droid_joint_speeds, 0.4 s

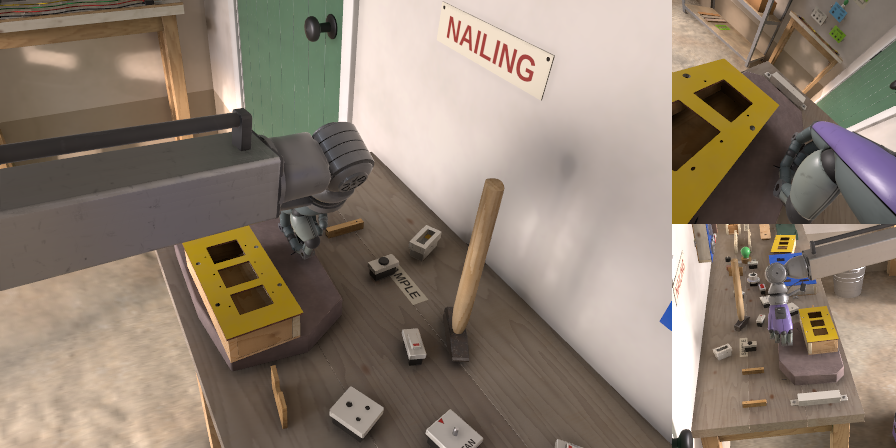R joints -8 84 311 29 -81 -86, 814 196 52, 0 -14 -99, -1 99 -14, 0, tips 18 43 103, 21 51 102, 5 49 118, -9 30 73, -18 31 65. Torso joints 674. Base. Camera 569 -379 601, 37 70 -62, 90 -44 3

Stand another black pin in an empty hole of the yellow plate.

[0.00, 0.00, 0.000, 0.00, 0.00, 0.00, 1.00, 0.000, 0.000, 0.000, 0.000, 0.000, 0.000, -0.003, 0.002, 0.005, 0.000, 0.000, 0.000, 0.000, 0.000, 0.000, 0.000, 0.000, 0.000, 0.000]
